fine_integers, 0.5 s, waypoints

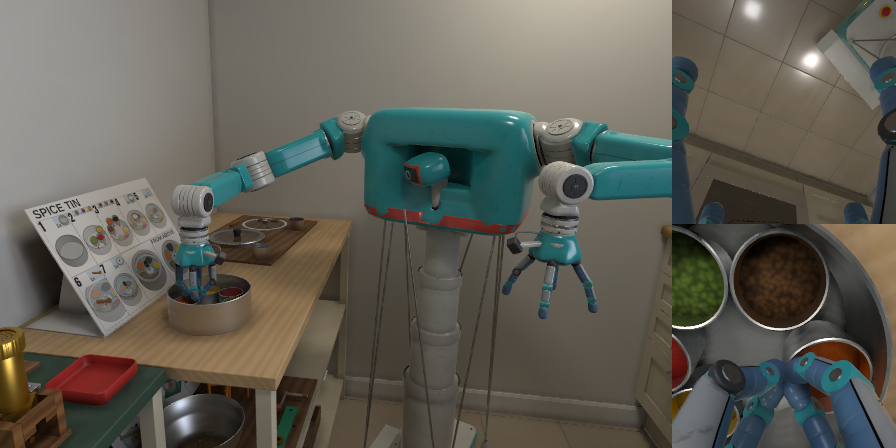R 570 -381 63, 3 0 -100, 60 -80 1, 1, tips 0 -7 122, 8 0 122, 0 8 122, -7 0 123. L 376 310 148, 0 0 -100, 0 -100 0, 126, tips 0 73 123, 73 0 123, 0 -73 123, -73 0 123. Base. Camera 1271 359 492, -84 -47 -26, -49 87 2
57048,-38144,6290,29766,9890,438,97,0,-679,12241,762,0,12249,0,758,12226,-718,0,12254,37639,31016,14791,-31414,-14,21,12610,0,7272,12312,7280,0,12308,0,-7281,12308,-7280,0,12308,0,0,0

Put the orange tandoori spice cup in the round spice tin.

57149,-37893,4394,29748,9885,470,0,0,1009,11060,-1241,400,10946,-100,-1244,10926,1281,400,10951,37649,31053,14773,-31416,-15,10,12610,0,7274,12311,7282,0,12307,0,-7281,12307,-7281,0,12307,7,0,1
